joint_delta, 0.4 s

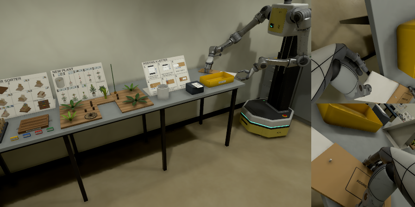R joints 42 19 -46 62 52 -45 -20, 734 -86 774, 5 -2 -100, 62 79 1, 104, tips 8 -15 131, 25 111 135, 7 112 135, -11 109 132. L joints -13 12 -23 110 19 -48 139, 508 134 785, 66 -74 -13, -14 -29 95, 31, tips 15 -27 134, 25 -74 135, 7 -74 135, -12 -83 131. Torso joints 821. Base. Camera 1546 1955 1530, -9 -88 -47, -99 13 -5

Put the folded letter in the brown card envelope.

R502498498492506500494491t497509501i500491503m500498500r500497500 L495544430541344500405501t500501500i500500500m500500500r500504500 B500500500
